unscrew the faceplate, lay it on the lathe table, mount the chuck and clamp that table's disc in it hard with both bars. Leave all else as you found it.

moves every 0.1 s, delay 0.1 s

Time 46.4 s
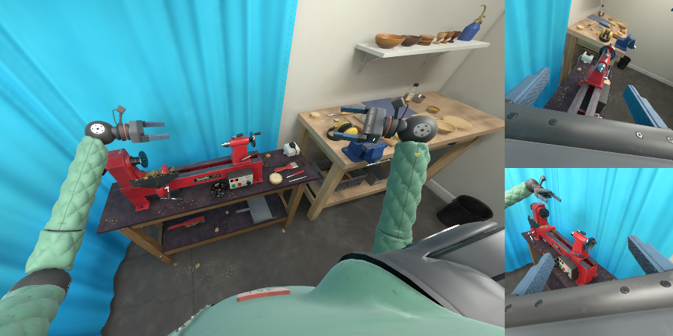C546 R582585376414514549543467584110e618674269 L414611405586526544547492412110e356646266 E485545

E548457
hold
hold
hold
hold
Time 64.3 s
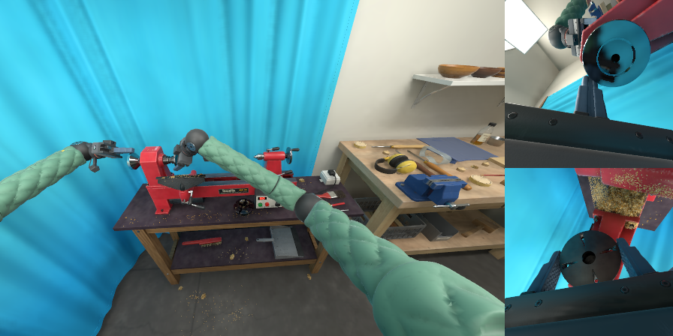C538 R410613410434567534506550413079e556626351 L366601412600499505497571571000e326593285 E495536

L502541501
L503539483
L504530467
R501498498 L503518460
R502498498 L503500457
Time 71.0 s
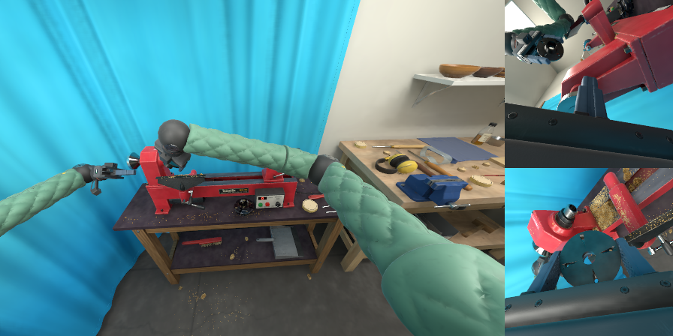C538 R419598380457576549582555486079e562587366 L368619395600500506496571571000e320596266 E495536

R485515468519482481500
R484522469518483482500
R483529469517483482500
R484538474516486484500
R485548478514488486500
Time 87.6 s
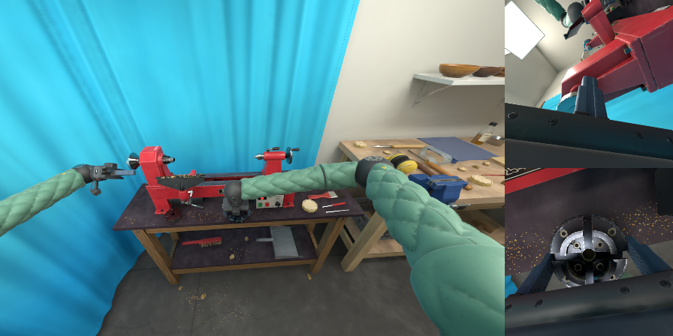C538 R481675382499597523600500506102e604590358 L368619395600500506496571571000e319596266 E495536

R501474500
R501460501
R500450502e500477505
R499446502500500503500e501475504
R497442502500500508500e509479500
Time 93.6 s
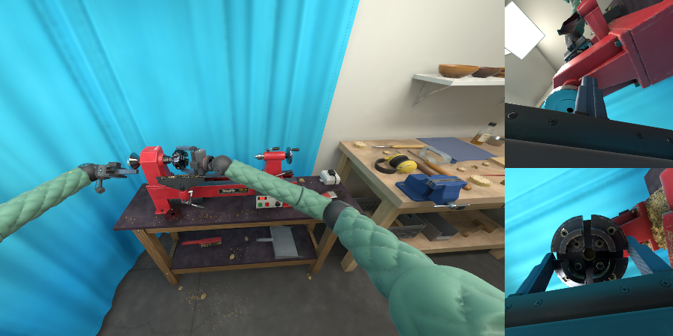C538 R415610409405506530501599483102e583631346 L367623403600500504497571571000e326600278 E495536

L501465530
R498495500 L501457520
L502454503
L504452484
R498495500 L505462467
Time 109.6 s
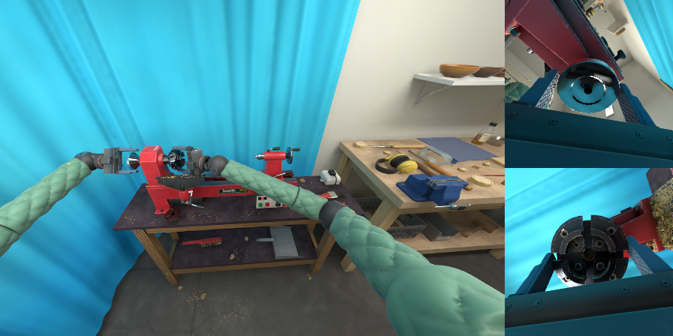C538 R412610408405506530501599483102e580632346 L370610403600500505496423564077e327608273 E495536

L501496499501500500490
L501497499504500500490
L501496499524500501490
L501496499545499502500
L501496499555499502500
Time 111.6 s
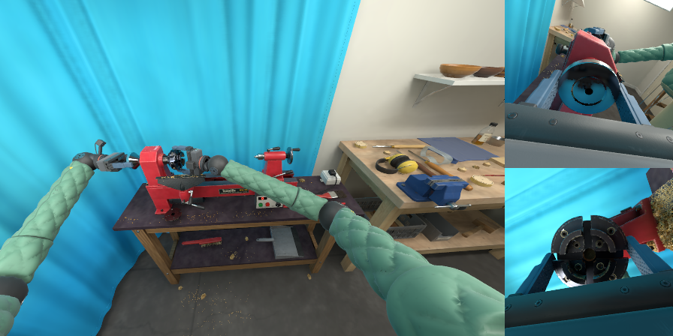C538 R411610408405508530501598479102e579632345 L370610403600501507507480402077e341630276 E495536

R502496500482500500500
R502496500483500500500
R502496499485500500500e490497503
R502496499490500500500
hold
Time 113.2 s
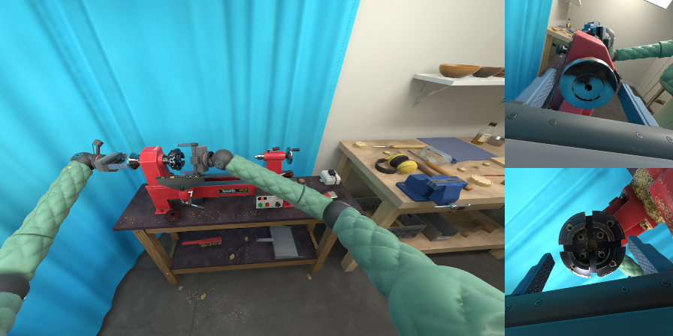C538 R421607405405516526505591459110e590628346 L365610403600500505505482402093e340628278 E495536

R539470480527486497500 L483487498485499502500
R536471479528486496500 L491482498477498503500
R537474479527486495500 L497479499471498504500
R545480477525487492500 L498476499467498505500
R555488477522489488500 L500474499465497505500
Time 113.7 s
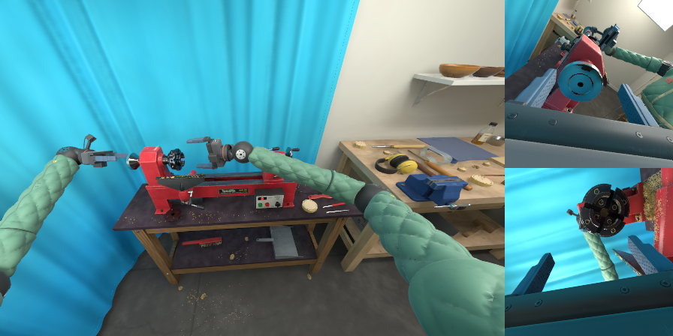C538 R441595396402515509516598508110e614611347 L358602403600507507509446416093e333616277 E495536

R560500479514493484500 L505474499464495506500
R562510481506497482500 L510475499465493508500
R563517483502501480500e547470482 L513474500465492509500
R563520484501502479500e545468481 L516475500466491510500
R563521485501502479500e539471480 L518476500467490510500
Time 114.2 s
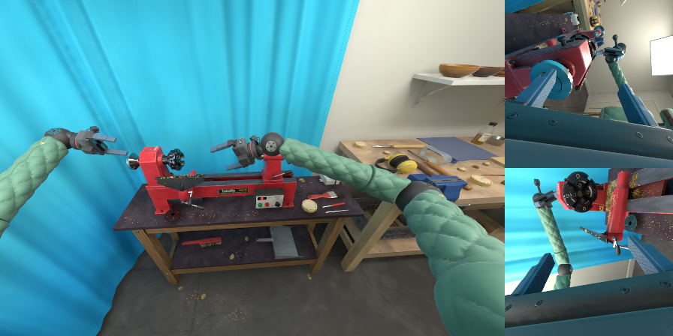C538 R473598386410543508544586527110e641596337 L361589404597524508526408469093e325601276 E495536

R564523487502503480500e536476477 L519478500467489511497
R563526490504503481500e533481475 L521483500469487512500
R562529493506503482500e530485474 L522488501470484513500
R561534497508503483500e529489472 L523492501471481514500
R558536501510502484500e525493473 L524495501472480514496
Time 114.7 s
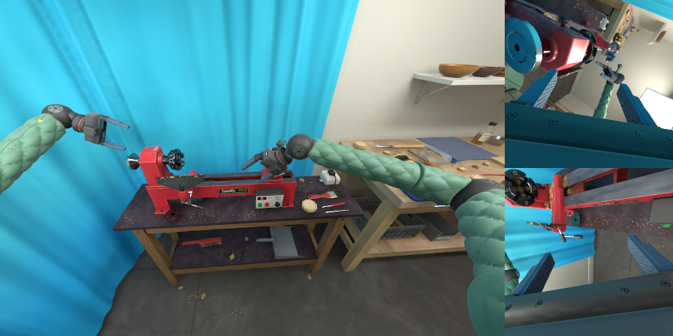C538 R506613381431570517571564529110e662585321 L372581405587549509544417533090e321587277 E495536

R556538503512501485500e523497472 L524496500472480514500
R554539505513501486500e521500472 L523497500473480515500
R553539506514502487500e519501472 L523499500475479515500
R553539507514502487500e517501473 L523501500476477515500
R553538506514502487500 L523504500478475516500
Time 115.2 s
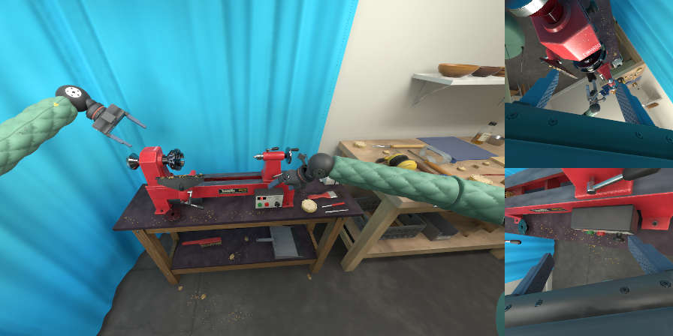C538 R535635385451579537585535539110e674583304 L384581406566575507537458583086e321577284 E495536

R553538505513504487494 L522507500481474517500
R550536503513509489500 L521510499483475517500
R548536500513514490488 L520512499485476516500
R546536496513521492500 L518516500490482515500
R542533494514525495496 L515519499494488514500
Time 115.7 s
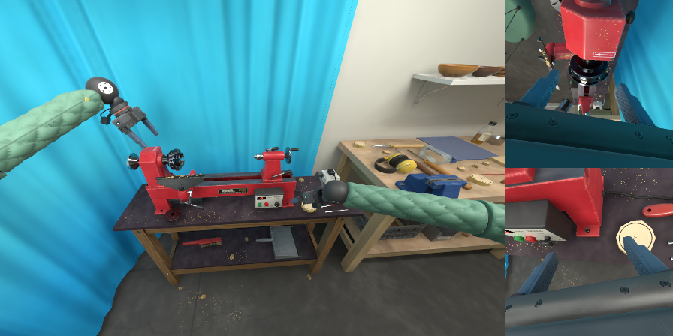C538 R562656387477575562596507528098e681587289 L395587406538593504501496600086e325571293 E495536

R534526494512523497500 L511518499496494510500
R525519494509519498500 L507513499498498507500
R512509496505511499500 L502506499
R504502498
L499499498
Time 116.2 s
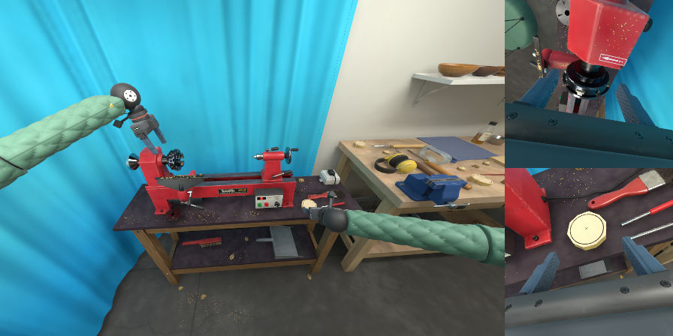C538 R576667385501565576600500498094e681594285 L399594406524597501493500600086e328571297 E495536

hold
hold
hold
R499499500 L499500499
R498499500
L499500499
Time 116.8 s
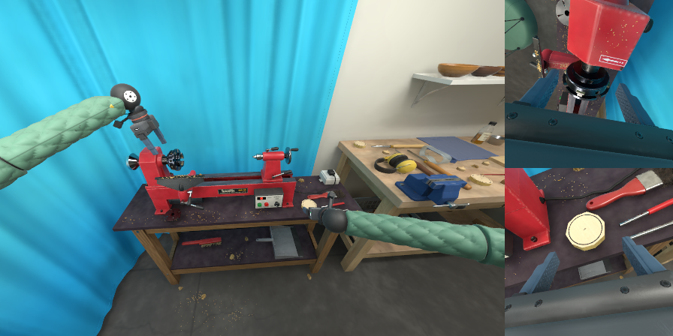C538 R575667385502565576600500498094e681594285 L399595406524597501493500600086e328571297 E495536

hold
hold
hold
R500503505 L501503500497500500497
R499507511 L502509501492500500500
R498511518 L504517503487500499500
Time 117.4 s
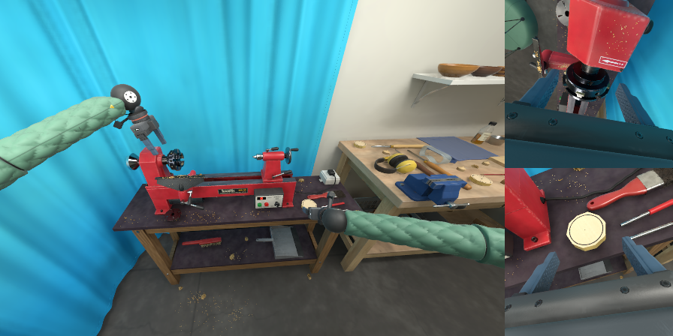C538 R575668387502564576600500498094e680595287 L399596407524597498493503600082e329572299 E495536

R499513522 L504520503485500499500
R499513521 L505521501487500500500
R499512517 L505520499491500500500
R500510514 L504518496495500500500
R500509512 L504515494
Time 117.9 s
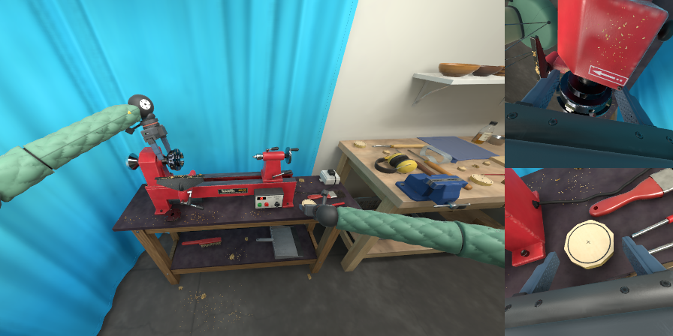C538 R575676397502565576600500498094e676600291 L402607407526594477493525597083e335576305 E495536

R499507509 L503512495
R500505506 L502508496
R500502504 L502504498
L501501499
hold
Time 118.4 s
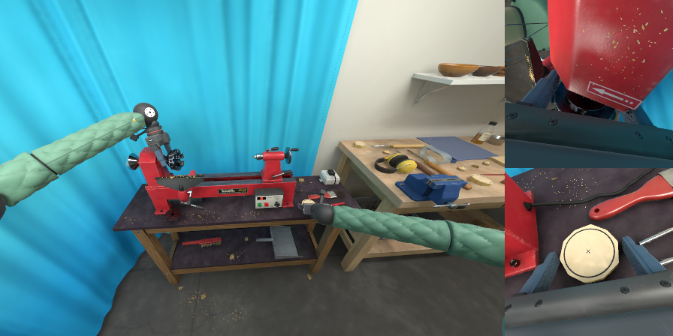C538 R575679402502565576600500498094e674602294 L403613406526594477493526596083e335578305 E495536

R500498498500500500460 L499499498500500500460
R500498498500500500460 L499498498500500500460
R500499499500500500460 L500498499500500500460
R500499500500500500460 L500498499500500500460
R500499499500500500490 L500498498500500500490
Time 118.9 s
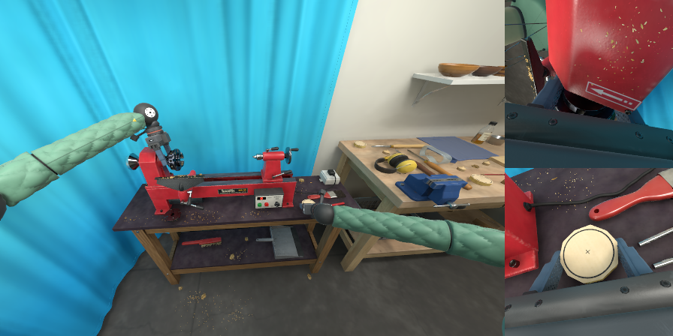C538 R575679402502565576600500498074e674602293 L403613406525594477493526596067e335578305 E495536

R500499499500500500490 L500498498500500500490
R500499499500500500490 L500498498500500500490
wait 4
R500493498 L500499500511500500500
R500487496 L500499501521500501500
R499478494e502491503 L499499501527500501500
R498471491499500500500 L499499501529500501500
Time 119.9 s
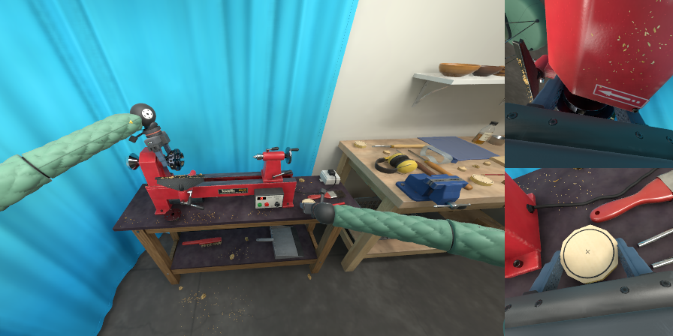C538 R575676401501565576600500498074e675600293 L403613407524597497493505600067e329578297 E495536

R493462483496500500500 L499499502532500502500
R486454474492500500500 L499499502533500502500e480505464
R479451473490501501500 L499498502532500501500
R472451477490501503500 L499498502531500501500
R461454484490502505500 L499497502528500501500
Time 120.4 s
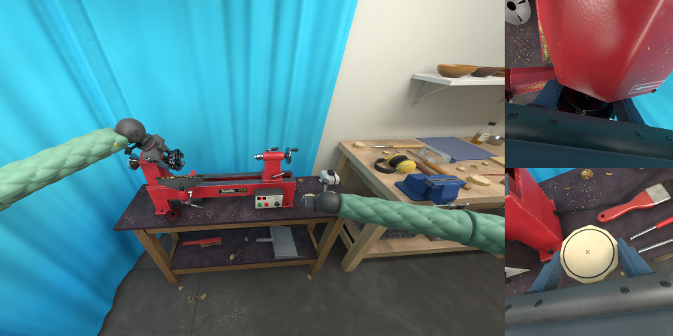C537 R568653391501573568600501497074e677591296 L403613410520583553494447585067e318581277 E495536

R455459491490504506500 L499497501523500501511
R449461496489505507500 L499497500515500501500
R447462499490505507500e464505551 L499498499504500500500
R448463499491505507500e461503550 L500500498490500499500e504495513
R448463498491505508500 L500499497480499499500
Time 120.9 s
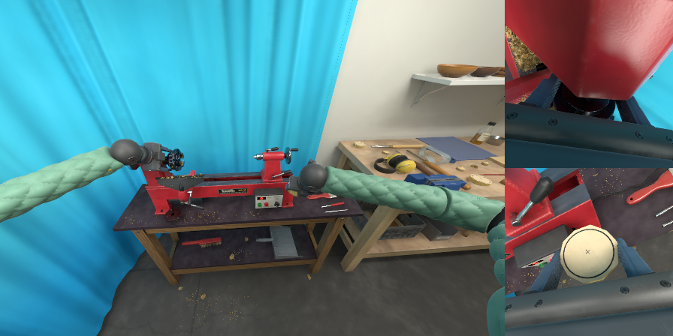C538 R540630386496585552598512487074e662593318 L403613410520569569495430571078e316582270 E495536

R447464499490506509500 L502497496473500499500
R446468502490507510500 L502500495469500498500
R444473506490509513500 L502500496468500498500
R441477510490512515500 L502499495466500498500
R440483513489514517500 L502498495467500498500e527494546
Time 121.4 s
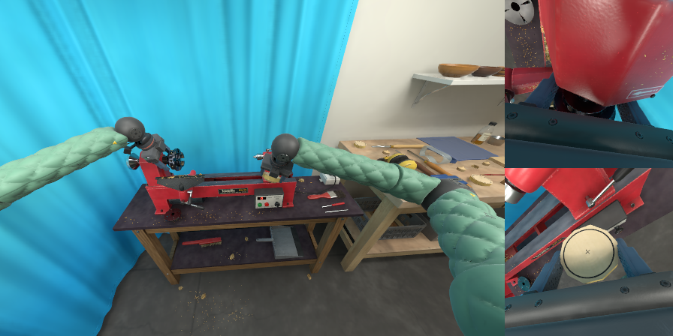C538 R513616388486591538592526471074e636596340 L403613408522593528493473596078e325579289 E495536

R440488516490516519500 L502497495469500499500
R439491518490517521500 L502496495471500499500
R439492519490518522500 L502497496475500499460
R439492520489518522500 L501497497485500500460
R440494520490518521500 L501498498497500500460
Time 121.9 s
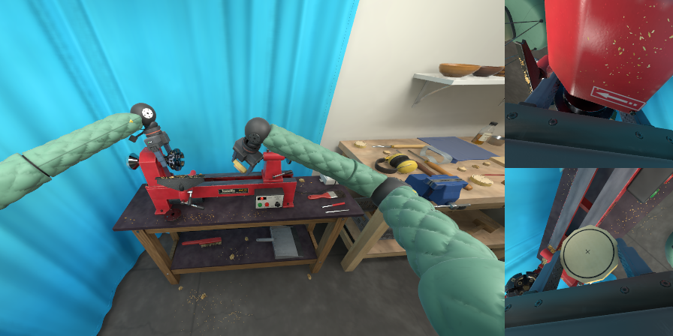C538 R479611397463589526564545438074e610608349 L404613406526594478493525597076e335577304 E495536

R438494519490518521500 L501498499510500501460
R439497517491517520500 L500498500521500502490
R439500516491517519500 L500499501527500502490
R440504514491516518500 L500499501530500502490
R444505512494513515500 L500499502532500502500
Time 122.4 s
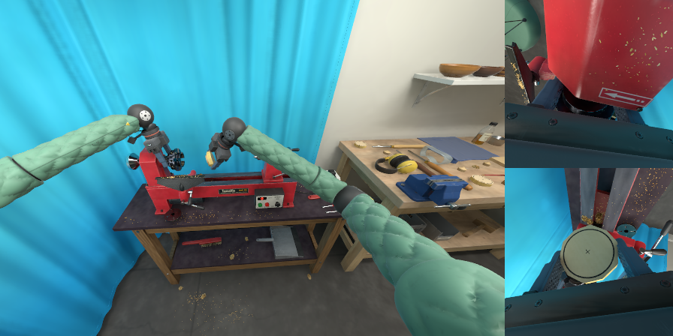C538 R445610407441577525523545414074e582622351 L404613407524597507493494600066e327578292 E495536

R448506508496510512500 L501498502533500502500
R459503504498506507500 L501498502533500502500
R474501501 L500498502531500501500
R488499501 L501497502529500501500e488507471
L501497501524499501500
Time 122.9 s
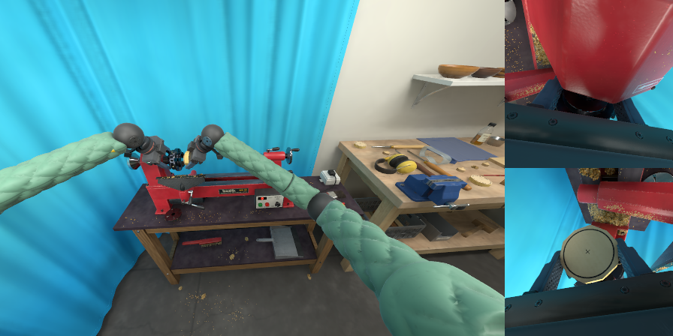C538 R423612410434569528506542409074e567626352 L404613409521577561495439579067e318581273 E495536

L501498500514500501500
L501498499505500500500
hold
hold
hold
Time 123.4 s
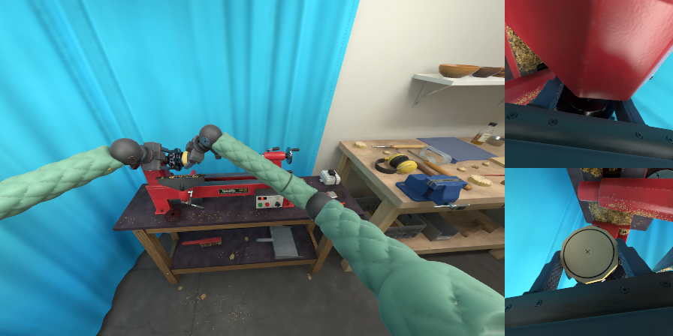C538 R423612410434569528506542409074e566626351 L404612409520565573496426567066e317582268 E495536

hold
R502497497
R503497497
hold
hold
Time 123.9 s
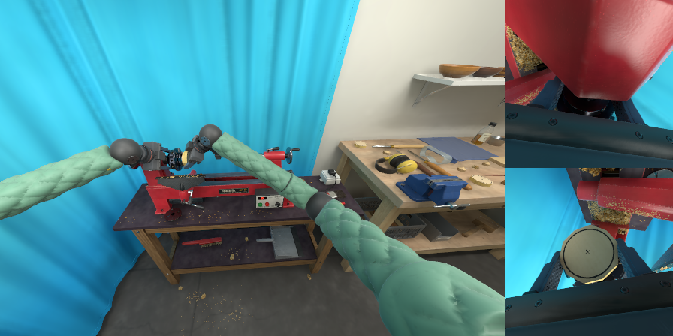C538 R423611409434569528506542410074e567626351 L404612409520565573496426567066e317582268 E495536

hold
R499498499
R498498498
R497498498
R496498498
R496498499
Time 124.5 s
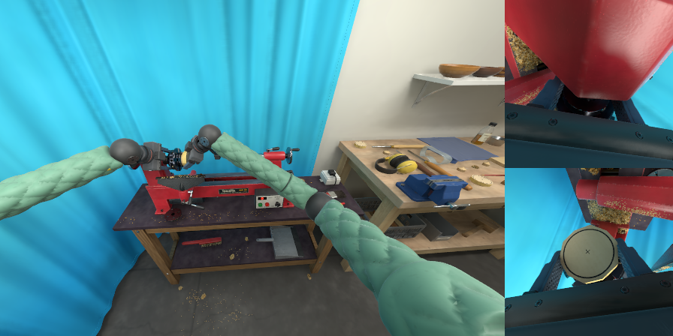C538 R422612409434569528506542409074e565625351 L404612409520565573496426567066e317582268 E495536

R496498499
R496498498
R496498498
R498498499
R499498499
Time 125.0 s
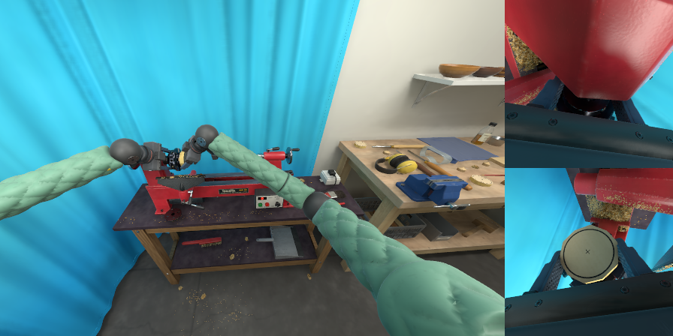C538 R420612409434569528506542410074e563625351 L404612409520565573496426567066e317582268 E495536

hold
hold
L501500499490499500500
L501500498480499499500
L501501498473500499500
L501501497470500498500
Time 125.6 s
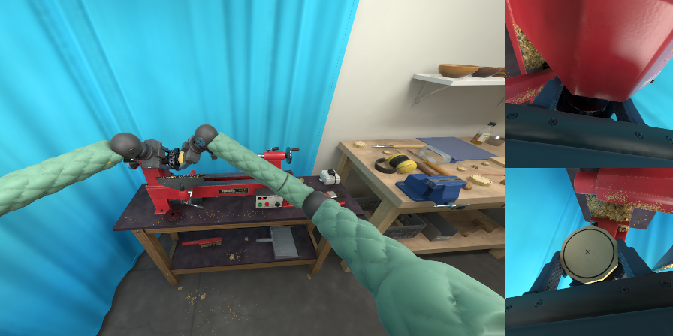C538 R419612409434569528506542410074e563625351 L404612408520578559495441580066e319580276 E495536

L501501497468500499500
L501501496467500499500e525493547
L501500496467500499500e527495546
L501500496469500499500
L501499496472500500500
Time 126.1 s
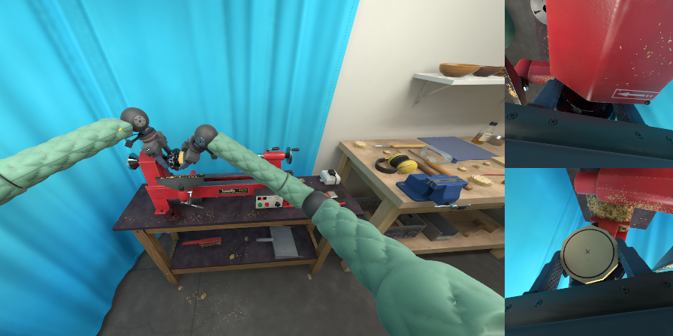C538 R419611408434569528506542409074e562625351 L404613406525597504493498600066e330576296 E495536

L501499496477500500512
L501499497486500500500
hold
hold
L501497499502500500500
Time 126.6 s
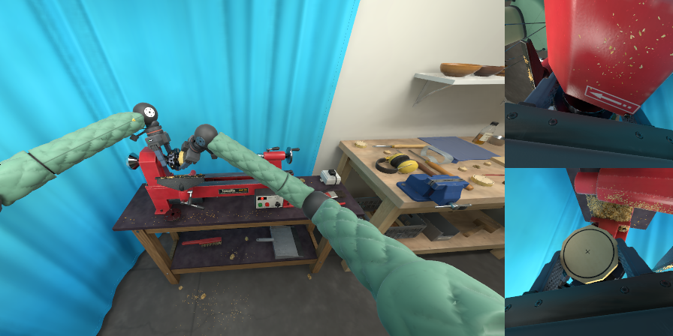C538 R419611408434570528506542410074e563625351 L404613405526594477493526596078e335576304 E495536

L501499501510500501500
L501499502520500502500
L501498501527500502500
L501498501530500501500
L501499502533500501500
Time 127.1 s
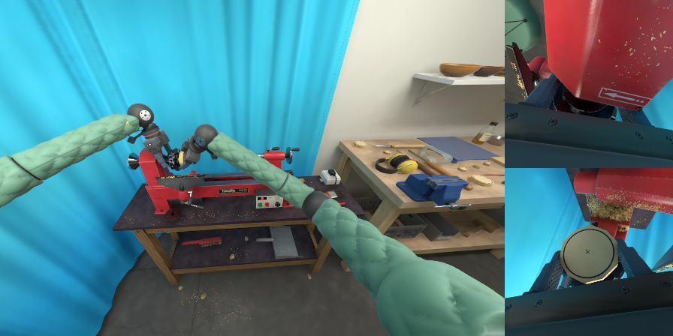C538 R419611408434570528506542410074e563625351 L404613406523597507493495600078e327577292 E495536

L500498503534500502500
L501497503533500502500
L501497502532500502500e487508470
L501497501529500501500
L501496501525500501460
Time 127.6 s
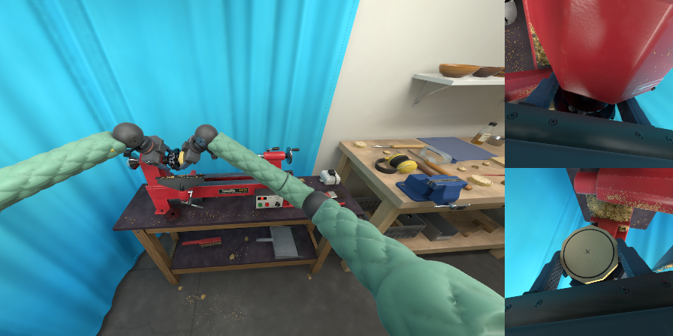C538 R419611409434570528506542410074e563625351 L404612409519577561495439579078e318580272 E495536

L502497500515500501460
L502498499505500500460
L502498499501500500490
L502499499498500500490
L501500499489500499490
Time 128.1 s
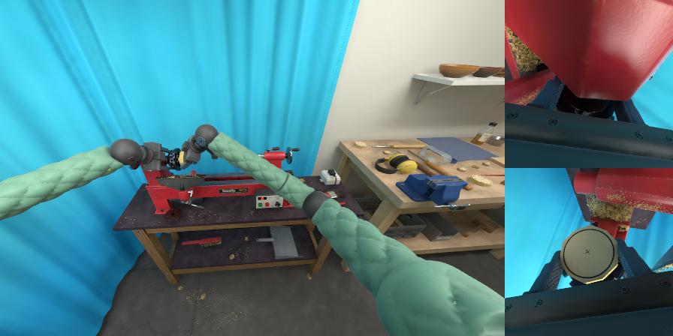C538 R420611409434570528507542410074e563625351 L404612409519565574496425567066e317582269 E495536

L501500498480500498500
L501501498473500498500e513492533
L502501497470500499500
L502501497468500499500
L502500496467500499500
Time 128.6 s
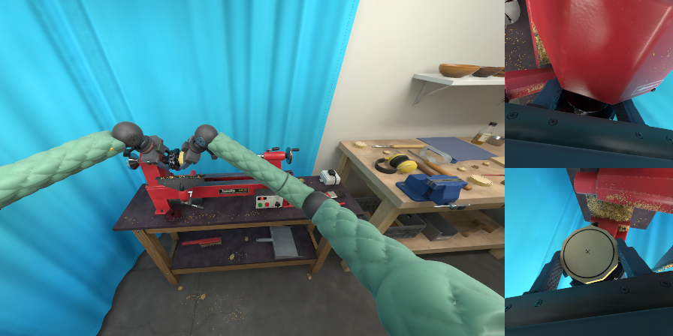C538 R419612409434569528506542410074e563625351 L404613408522589539494461592067e323577284 E495536

L502500496468500499500
L501500496468500498500
L501499496471500498500
L501499497476500499500
L501499497485500500500
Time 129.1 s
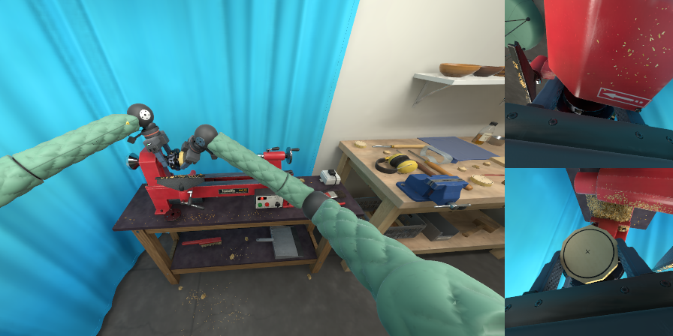C538 R419612408434570527506542409074e562625351 L404613406526596486493516598067e334576302 E495536

hold
hold
L501498498497500500515
hold
hold
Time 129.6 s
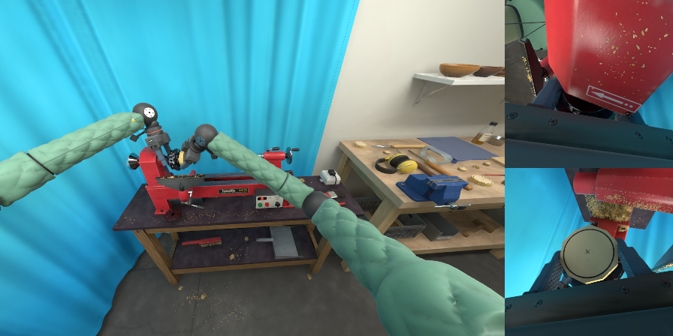C538 R419612408434570527507541409074e563625351 L404613406526594478493525597081e336576304 E495536

hold
R499498498502500501500 L501496499500500500500
R499498499512500501500 L499492500503500500500
R499497500521500502500 L498487501505500501500
R499497499516500501500 L496481502507500501500
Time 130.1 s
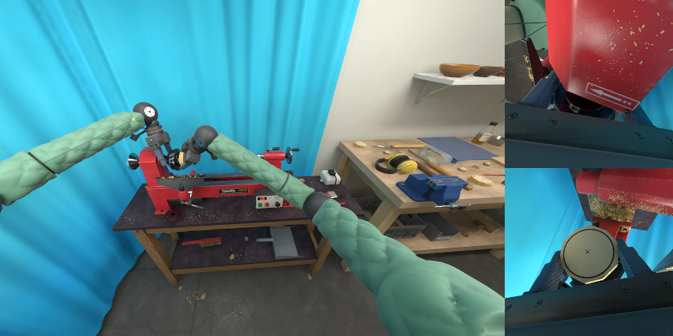C538 R419611408433565535506552415074e566626350 L403611406526594479493523597082e335575303 E495536

L495476502509500501500
L495475501510500500500
L496476499509500500500
L498484498506500501500
L501493499
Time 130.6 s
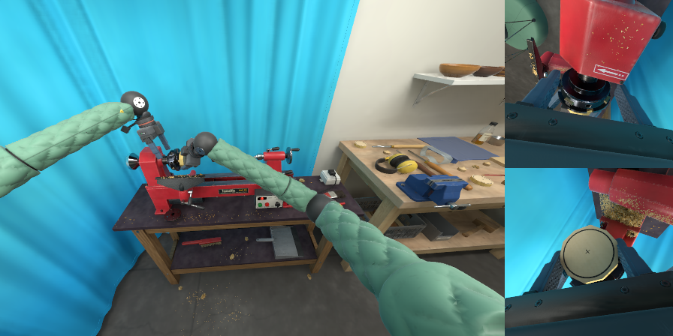C538 R419611409433562541506560420074e566627350 L400600407525597494493508599082e331571299 E495536

hold
L501499499
hold
hold
hold
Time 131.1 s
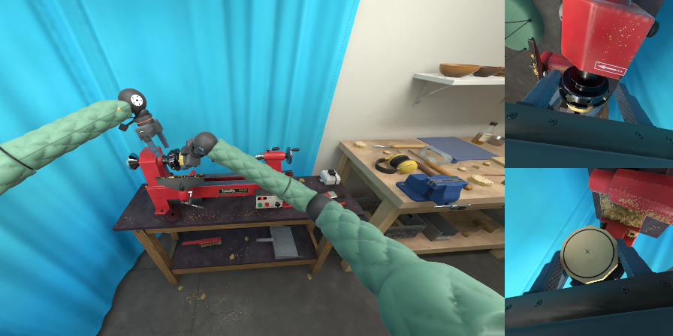C538 R419611409433562541506560420074e566627350 L401600407524597495493507600082e331571299 E495536

L502498498
hold
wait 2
R499498498500500501521
hold
hold
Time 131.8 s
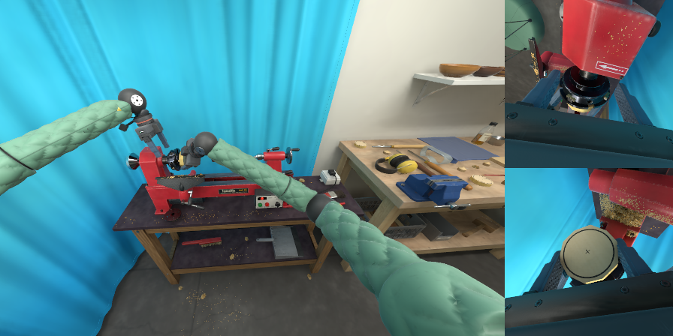C538 R419611408432561541506560420089e566627349 L401600407524597495493507600082e331571299 E495536

hold
R506495498 L501494500
R511490494 L499486501499500500500
R521484489499501500500 L504478495502508498500e503494505
R531478485496502501500 L515471485507521496500
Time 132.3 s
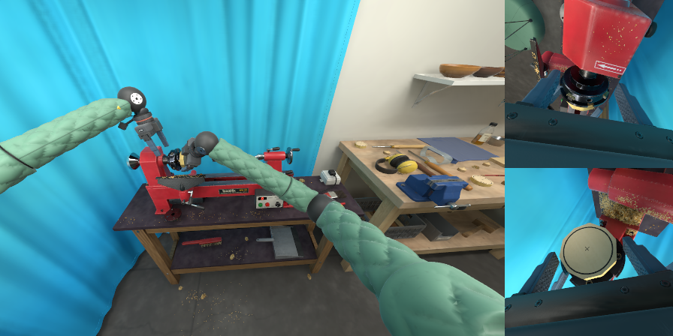C538 R422609407432561541506560420095e570627349 L401597407525597494494508600082e331569299 E495536

R544476483491503503500 L527470475511532494500
R554478484485505505500 L538476470514538493500
R562481487480508506494 L548486470515540493500
R564484487477510506500 L557494472516540493500
R564489487476512506488 L561503476516537494500
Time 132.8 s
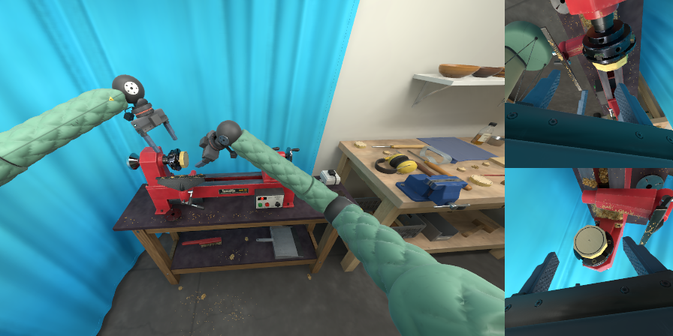C538 R448599400432565532493538408089e589629346 L419586394533594498554483582082e330571298 E495536

R565492486474515506500 L563507477516535494500
R565497484472518507489 L563509478515534494500
R565501483471520507500 L563509478515533495500e519516521
R565503483471522506486 L563511480515531495494
R565504483470523506500 L563512482515530495500
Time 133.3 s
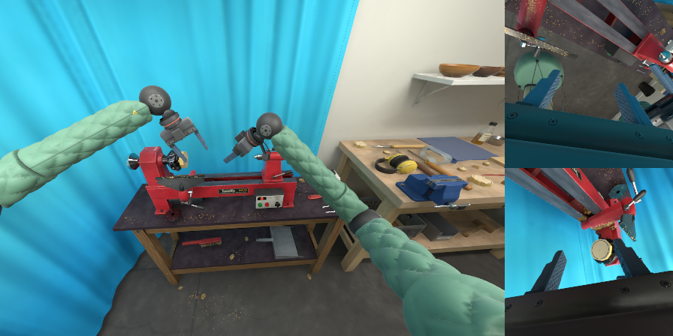C538 R483596393432570520461488409061e610635333 L452590383542591502588459524082e338579307 E495536

R564505484470523506489 L562514485515529496490
R564506484469523506500 L562517488515527496500
R566507485469524505493e536510465 L564520490516525496491
R565510488470524504500 L563522494516523496500
R563513492471524503493 L561522495516522495491
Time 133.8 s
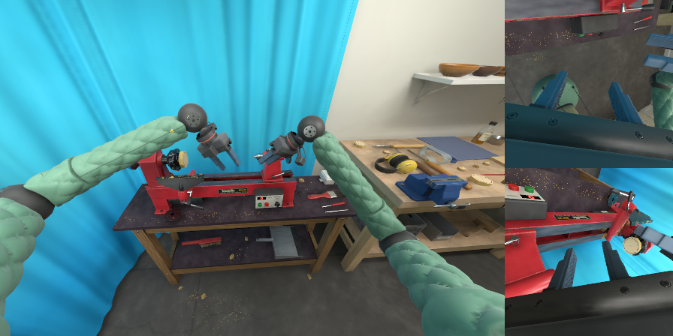C538 R517600385431572511433442454039e631641315 L486600377550587504582455466063e354591321 E495536

R562518496471524502500 L561522495516522495500
R561521500472523501500 L560523495516522496491
R561523502473523500500e528498469 L561523495516522496500
R561524503473523499500e525496472 L560524496516521496495e543520518
R560524504473522499500e524494474 L560524497515520495500e543519516
